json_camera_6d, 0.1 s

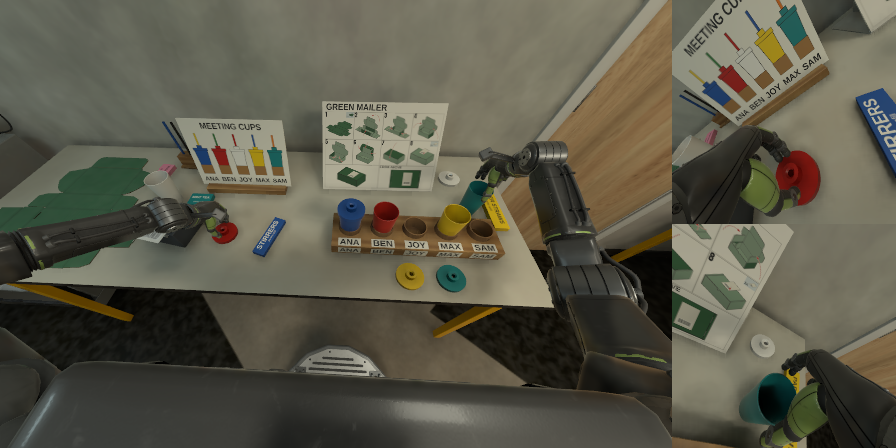R 468 -119 714, 0 58 81, 26 -78 56, 88, tips 15 -5 125, 24 98 126, 6 98 126, -10 40 66, -21 39 60. L -371 10 723, 0 59 81, 5 81 -58, 43, tips 15 -18 124, 24 -75 125, 7 -76 125, -10 -40 66, -21 -39 60. Base. Head 3 54. Camera 631, 0 -59 -81
{"right": {"position": [0.468, -0.119, 0.714], "rotation": [-0.966, -0.208, 0.155, 0.260, -0.784, 0.564], "gripper": 0.088, "thumb": [0.015, -0.005, 0.125], "index": [0.024, 0.098, 0.126], "middle": [0.006, 0.098, 0.126], "ring": [-0.010, 0.040, 0.066], "little": [-0.021, 0.039, 0.060]}, "left": {"position": [-0.371, 0.010, 0.723], "rotation": [0.999, -0.042, 0.031, 0.052, 0.810, -0.584], "gripper": 0.043, "thumb": [0.015, -0.018, 0.124], "index": [0.024, -0.075, 0.125], "middle": [0.007, -0.076, 0.125], "ring": [-0.010, -0.040, 0.066], "little": [-0.021, -0.039, 0.060]}, "base": [0.000, 0.000, 0.000], "head": [0.051, 0.941]}

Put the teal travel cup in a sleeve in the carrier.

{"right": {"position": [0.468, -0.111, 0.726], "rotation": [-0.966, -0.207, 0.158, 0.260, -0.786, 0.561], "gripper": 0.088, "thumb": [0.015, -0.005, 0.125], "index": [0.024, 0.098, 0.126], "middle": [0.006, 0.098, 0.126], "ring": [-0.010, 0.040, 0.065], "little": [-0.021, 0.039, 0.060]}, "left": {"position": [-0.369, 0.018, 0.736], "rotation": [0.999, -0.042, 0.031, 0.052, 0.811, -0.583], "gripper": 0.043, "thumb": [0.015, -0.018, 0.124], "index": [0.024, -0.075, 0.125], "middle": [0.007, -0.076, 0.125], "ring": [-0.010, -0.040, 0.066], "little": [-0.021, -0.039, 0.060]}, "base": [0.000, 0.000, 0.000], "head": [0.050, 0.941]}
